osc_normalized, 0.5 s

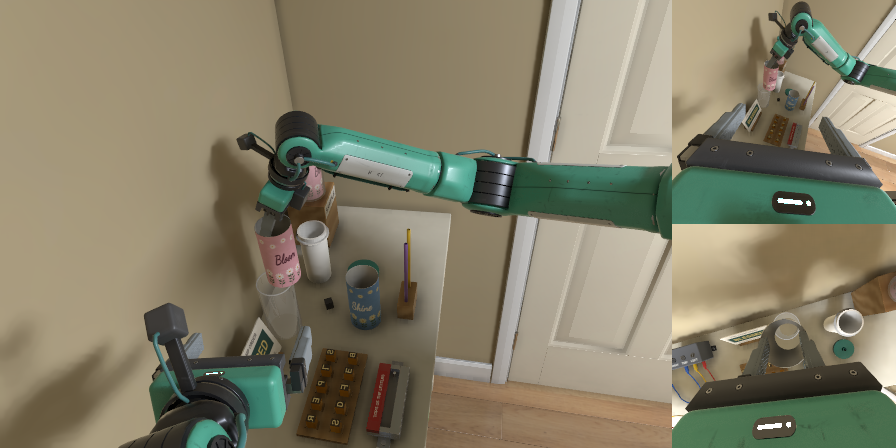R 801 -265 317, 40 0 -92, -2 -100 0, 44. L 626 108 487, 25 -86 -45, -96 -29 3, 110. Base. Camera 385 386 926, 31 -71 -64, -94 -32 -10

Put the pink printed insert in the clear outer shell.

[0.028, 0.000, -0.047, 0.004, -0.127, 0.000, 0.17, 0.000, 0.000, 0.000, 0.000, 0.000, 0.000, -1.00, 0.000, 0.000, 0.000]
